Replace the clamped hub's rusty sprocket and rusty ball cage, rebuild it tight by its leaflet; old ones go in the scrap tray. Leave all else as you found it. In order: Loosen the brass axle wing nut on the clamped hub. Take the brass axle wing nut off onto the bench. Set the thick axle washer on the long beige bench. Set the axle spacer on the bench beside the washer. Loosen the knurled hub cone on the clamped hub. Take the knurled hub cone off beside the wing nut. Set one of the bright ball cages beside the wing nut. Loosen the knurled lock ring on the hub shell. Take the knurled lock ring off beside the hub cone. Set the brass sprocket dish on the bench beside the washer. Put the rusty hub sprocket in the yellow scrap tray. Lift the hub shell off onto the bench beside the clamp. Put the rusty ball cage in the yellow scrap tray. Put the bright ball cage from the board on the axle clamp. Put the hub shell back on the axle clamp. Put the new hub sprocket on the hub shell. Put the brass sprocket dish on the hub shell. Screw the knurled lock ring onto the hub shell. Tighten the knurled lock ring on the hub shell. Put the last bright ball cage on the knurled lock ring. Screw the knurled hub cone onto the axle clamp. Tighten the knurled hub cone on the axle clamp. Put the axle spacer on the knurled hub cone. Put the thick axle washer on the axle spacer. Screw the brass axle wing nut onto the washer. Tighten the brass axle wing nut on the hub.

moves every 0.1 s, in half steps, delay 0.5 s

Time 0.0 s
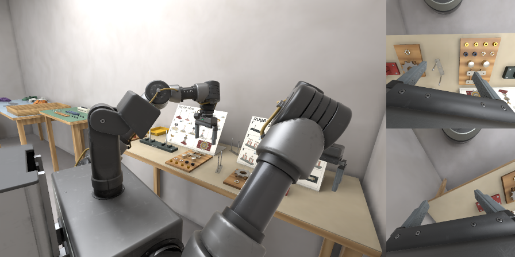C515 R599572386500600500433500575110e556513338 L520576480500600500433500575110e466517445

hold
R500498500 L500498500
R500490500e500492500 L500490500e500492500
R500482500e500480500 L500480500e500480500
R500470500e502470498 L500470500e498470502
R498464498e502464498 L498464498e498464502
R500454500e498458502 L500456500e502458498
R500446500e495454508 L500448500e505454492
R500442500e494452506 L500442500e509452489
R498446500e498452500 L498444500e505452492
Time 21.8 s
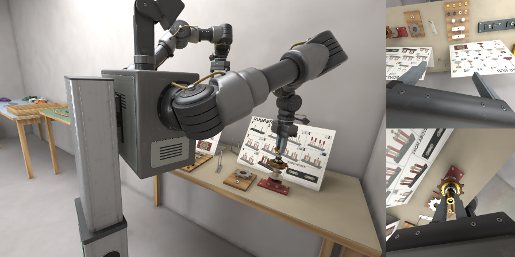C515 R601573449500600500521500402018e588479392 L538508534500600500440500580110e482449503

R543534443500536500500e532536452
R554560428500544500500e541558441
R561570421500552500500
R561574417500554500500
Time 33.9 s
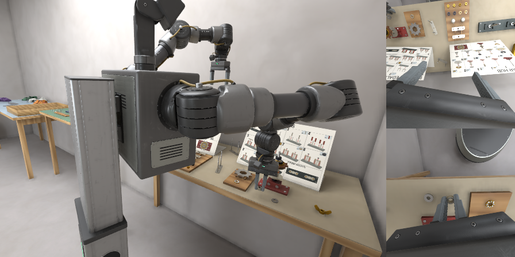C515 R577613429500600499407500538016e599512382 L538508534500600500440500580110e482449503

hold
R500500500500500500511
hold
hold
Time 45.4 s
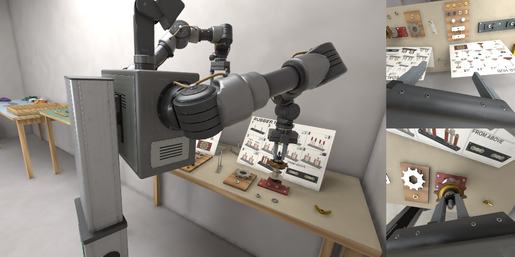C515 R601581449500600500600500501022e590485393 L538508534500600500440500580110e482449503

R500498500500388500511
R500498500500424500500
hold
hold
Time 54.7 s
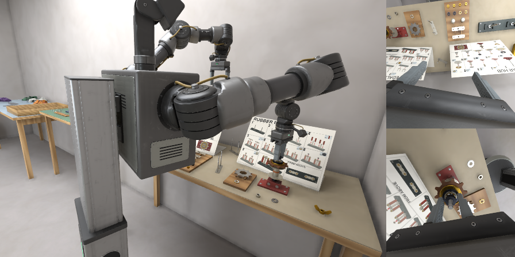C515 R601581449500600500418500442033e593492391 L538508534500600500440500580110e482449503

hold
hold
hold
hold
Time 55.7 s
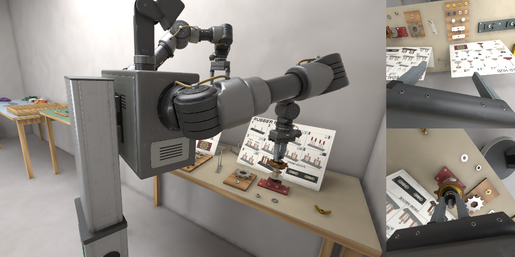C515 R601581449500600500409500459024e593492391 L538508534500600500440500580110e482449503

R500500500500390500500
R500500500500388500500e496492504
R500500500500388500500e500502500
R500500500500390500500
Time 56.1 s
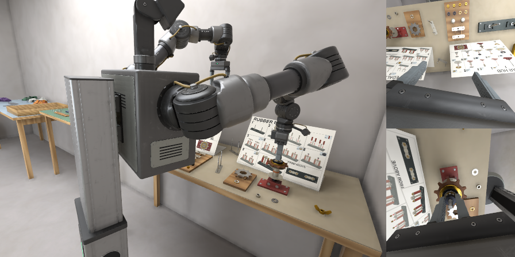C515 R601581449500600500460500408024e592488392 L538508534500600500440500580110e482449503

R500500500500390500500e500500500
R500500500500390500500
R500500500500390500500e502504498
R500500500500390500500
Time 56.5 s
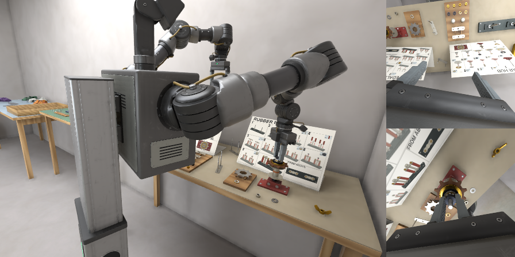C515 R601581449500600500534500406024e590485393 L538508534500600500440500580110e482449503

R500500500500390500500e502504498
R500500500500390500500
R500500500500390500500e502504498
R500500500500390500500
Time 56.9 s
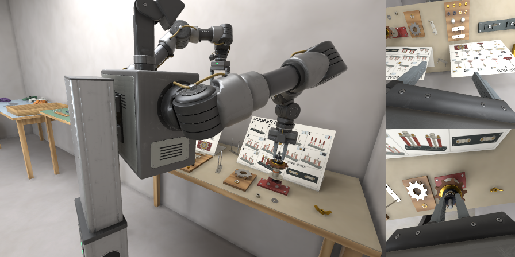C515 R601581449500600500590500456024e590485393 L538508534500600500440500580110e482449503

R500500500500390500500e502504498
R498500500500390500500
R498500500500390500500
R498500500500396500500
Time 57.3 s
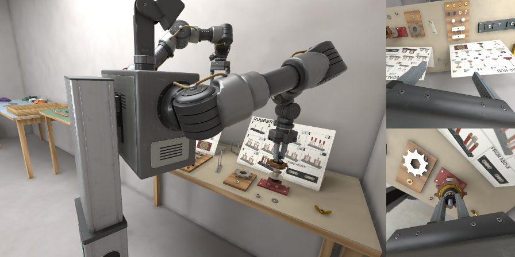C515 R601581449500600500595500531024e590485393 L538508534500600500440500580110e482449503

R500496500500432500500
R500492500
R500492500500496500500
hold
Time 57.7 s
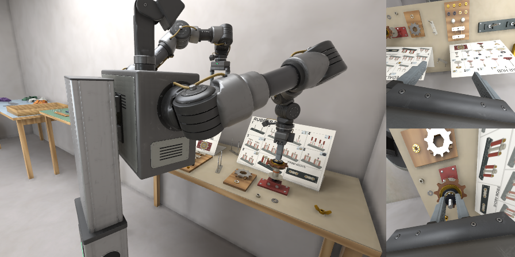C515 R601581449500600500547500588024e590485393 L538508534500600500440500580110e482449503

R500500500500500500500
R500500500
hold
R500490500
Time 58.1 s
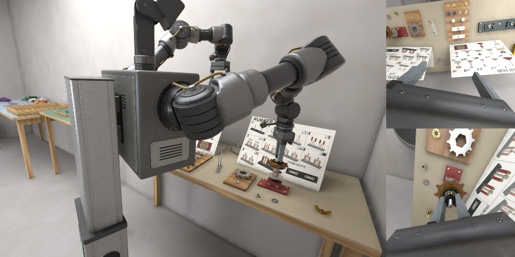C515 R601580449500600500509500600024e588481394 L538508534500600500440500580110e482449503

R500474500
R498458500
R498450500
R504452496500506500500
R515462487500516500500
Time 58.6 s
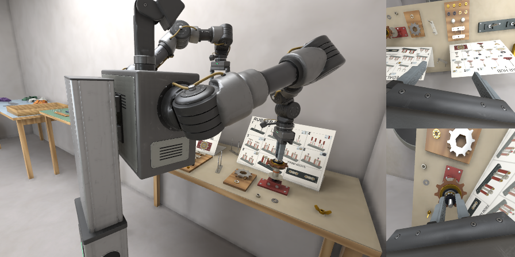C515 R601580449500600500509500600024e588482394 L538508534500600500440500580110e482449503

R532488476500530500500
R549524466500546502500
R566556455500560502500
R578572448500572500500e543576465
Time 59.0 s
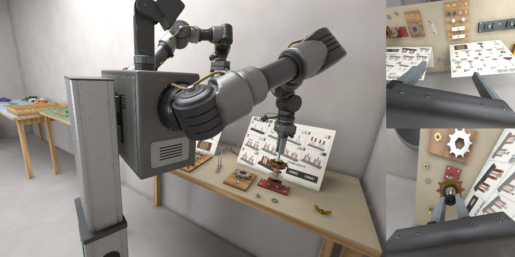C515 R601572449500600500510500600024e587477393 L538508534500600500440500580110e482449503

R583578442500578498500e541582463
R585578439500582498500e535582469
R583576440500580498500
R585576441500582500500
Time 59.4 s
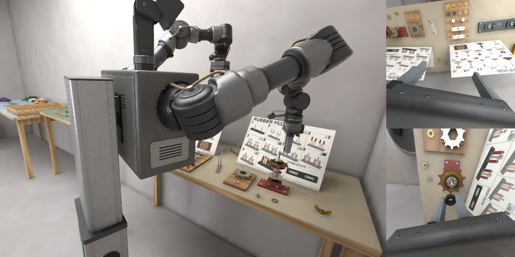C515 R610573442499600500539500592024e590480388 L538508534500600500440500580110e482449503

R583578442500580500500
R585578443500580498500
R579576446498576498500
R568572455500566498500
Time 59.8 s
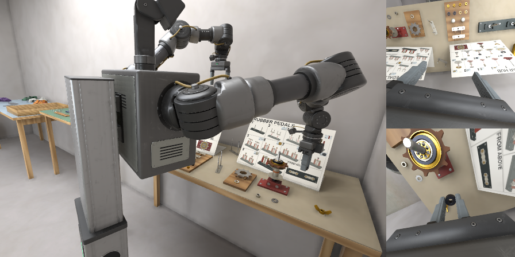C515 R625587432500600500578500563024e596492382 L538508534500600500440500580110e482449504

R549566470500546498500
R525558484500524498500
R510540497500508498500
R502520500
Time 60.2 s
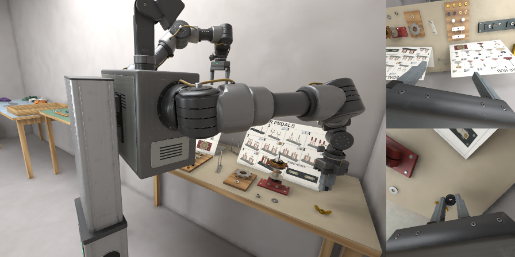C515 R642603420499600500599501512024e599508381 L538508534500600500440500580110e482449504

hold
hold
hold
hold
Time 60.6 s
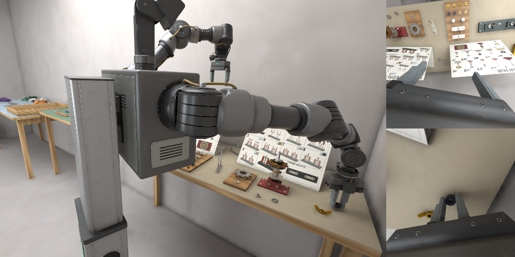C515 R650616414500600500599500483024e597524388 L538508534500600500440500580110e482449504

hold
R500500500500500500511
hold
hold
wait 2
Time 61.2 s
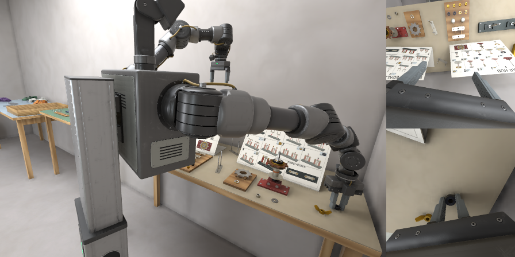C515 R651617415500600500599500483024e596526389 L538508534500600500440500580110e482449503

hold
R500486500
R498464500
R496438504500504500500
R487422507500508500500
R472416518500520500500
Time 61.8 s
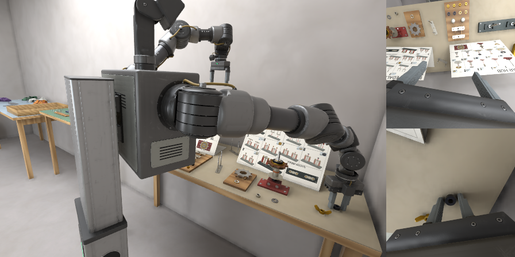C515 R651617415500600500599500483035e596526389 L538508534500600500440500580110e482449503

R451414532500534500500
R432418549500550502500e502436476
R415424559500562502500e497436486
R404428567500568500500e492434501
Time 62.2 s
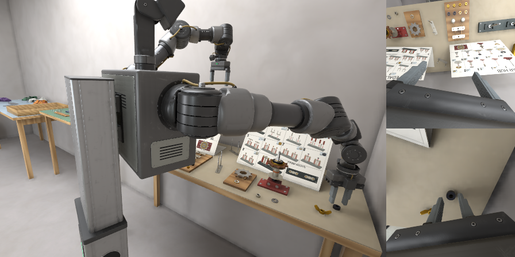C515 R650607415500600500598500481035e598517385 L538508534500600500440500580110e482449503

R400430568500572500500e485430511
R402430568500572502500e478428524
R400430566500572502500e473428534
R405432565500570502500e471436538
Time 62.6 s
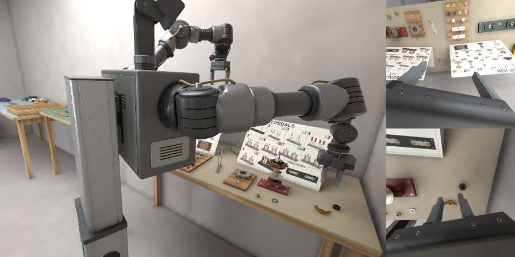C515 R637590424500600500587500451035e599504379 L538508533500600500440500580110e482449503

R411438561500566502500e469444540
R428462550500554502500e475464536
R449498536500538502500e486490529
R470534520500522502500
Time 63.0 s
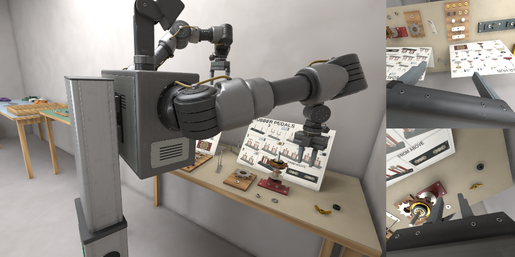C515 R618576437501600500553500415035e595490382 L538508534500600500440500580110e482449503

R489560507500510502500
R498566502
R500564500
R500544500500500500478
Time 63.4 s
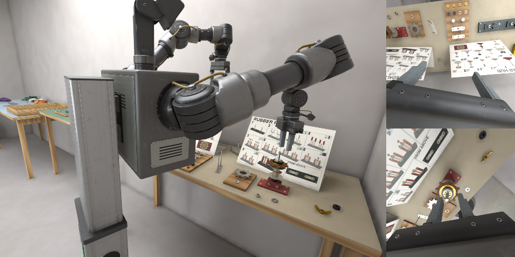C515 R602568448501600500518500402035e590482389 L538508534500600500440500580110e482449504

R500520498
R500504500
hold
R500500500
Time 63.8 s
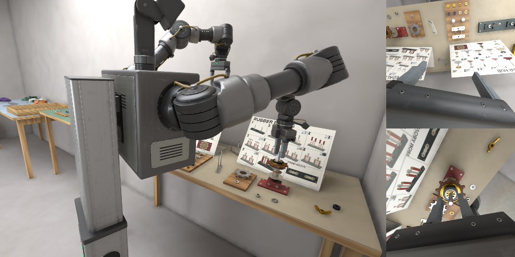C515 R601580449499600500514500401035e592490392 L538508534500600500440500580110e482449503

hold
hold
hold
R500476500
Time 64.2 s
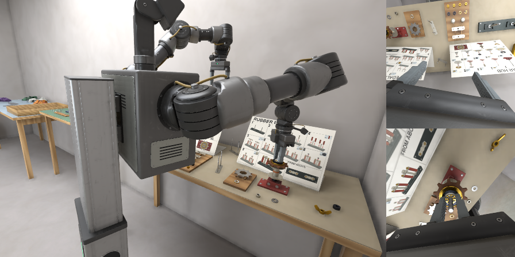C515 R601583449500600499513500401024e592492392 L538508534500600500440500580110e482449503

R500452500
R500434500
R500434498502502498500
R507446489500510500500
R516468473500524500500e498470476
R532508452500542500500e509490463
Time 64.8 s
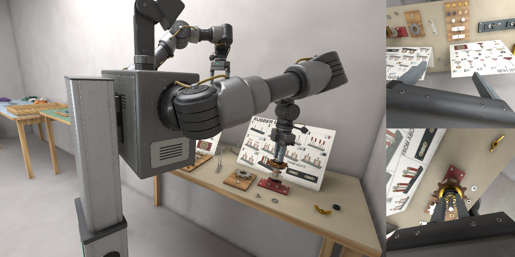C515 R601579449500600499514500401024e592489392 L538508534500600500440500580110e482449503

R545540435500558500500e522516448
R555566420500570500500
R561574411500578500500
R564578407500582500500
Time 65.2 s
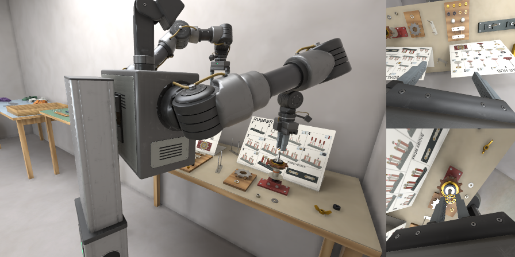C515 R602568447500600500506500400024e591482388 L538508534500600500440500580110e482449503

R561574409500582500500
R562576407500584500500
R561574409500584500500
R564576407500582498500
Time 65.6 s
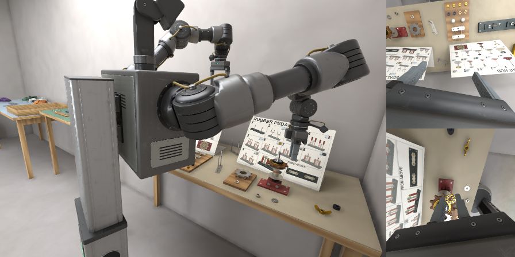C515 R611577434500600500467500405024e595486380 L538508534500600500440500580110e482449503

R561576411500580498500
R555572418500572500500
R546568431500562500500
R529562458498540498500
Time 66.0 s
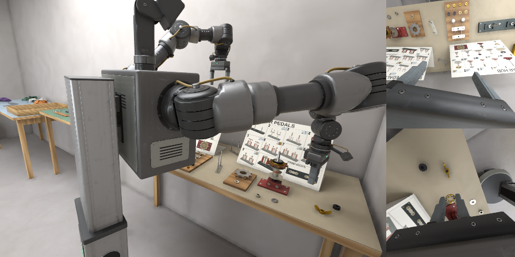C515 R624593415499600500421500439024e600499365 L538508534500600500440500580110e482449503

R514554481498518498500
R502532496
R500512500500500500500
hold
